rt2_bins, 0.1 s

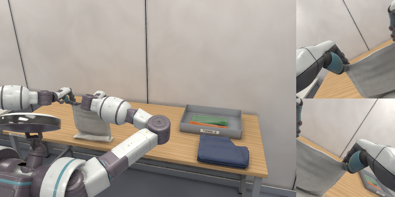R 811 -14 1092, 56 2 -83, 83 -1 56, 0, tips 22 46 154, 29 64 155, 6 64 154. L 813 214 1095, 57 -7 -82, -82 1 -57, 0, tips 22 -47 154, 31 -64 155, 6 -61 154. Base. Camera -588 -736 1799, 88 26 -40, 27 -96 -2

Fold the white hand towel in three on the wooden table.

0 129 128 139 128 129 128 254 128 128 128 128 128 128 128 128 128 129 128 139 128 130 128 255 128 128 128 128 128 128 128 128 128 128 128 128
